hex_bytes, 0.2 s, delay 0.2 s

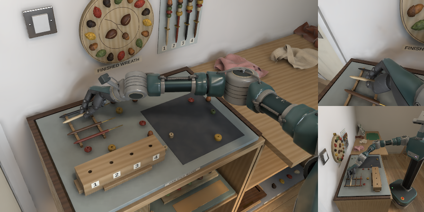R -213 724 756, -56 76 -35, -53 0 85, 2, tips 15 36 124, 25 53 126, 6 53 125, -10 41 57, -21 40 52. Base. Camera 785, 3 67 74, 100 -5 0

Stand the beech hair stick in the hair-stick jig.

8CC73D76B7E4680714FFF8028127F7800800800800800800800800800800800800800800800
